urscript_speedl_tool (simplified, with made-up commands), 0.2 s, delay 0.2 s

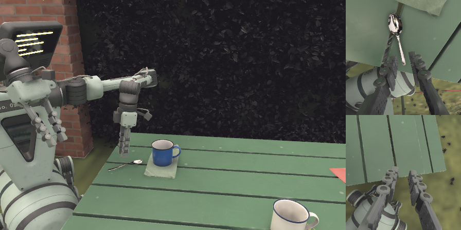R -309 299 603, 45 86 -23, -45 0 -90, 22. L -187 480 854, -14 98 -12, 44 -5 -90, 24. Camera 553, 0 36 93, 100 -1 0

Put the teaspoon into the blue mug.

right: speedl(in_tool([0.000, 0.000, 0.000, 0.00, 0.00, 0.00]), a=5)
right: rq_move(207)
left: speedl(in_tool([0.002, -0.002, 0.084, 0.04, 0.03, 0.03]), a=5)
left: rq_move(185)
